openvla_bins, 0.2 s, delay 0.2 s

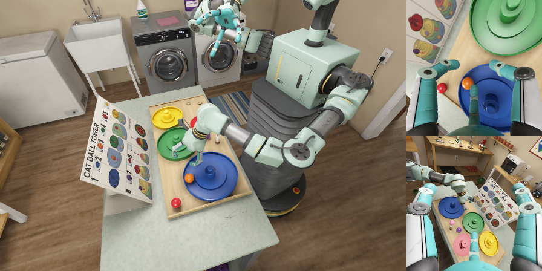R 47 -342 702, -40 87 -28, -85 -24 47, 142, tips 0 -82 147, 71 41 147, -71 41 147. L -71 80 809, -38 59 71, 24 -68 69, 63, tips 0 40 147, 34 -20 147, -34 -20 147. Camera 759, -5 -67 -74

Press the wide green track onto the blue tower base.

128 128 128 128 128 128 255 128 128 128 128 128 128 128 128 128 116 106 150 145 127 121 128 128 128 128 128 128 128 127 127 128
